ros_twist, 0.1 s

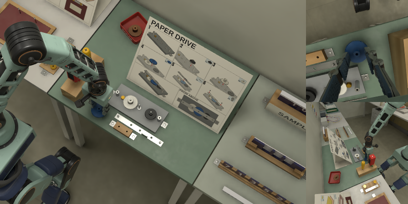R 323 -214 41, -1 1 -100, 2 100 1, 39. Base. Camera -175 -644 1746, 34 15 -93, 52 -85 6

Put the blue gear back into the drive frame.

twist: {linear: {x: 0.000, y: 0.000, z: 0.000}, angular: {x: 0.00, y: 0.00, z: 0.00}}
gripper: {position: 0.000}
cmd_vel: {linear: {x: 0.000, y: 0.000}, angular: {z: 0.00}}
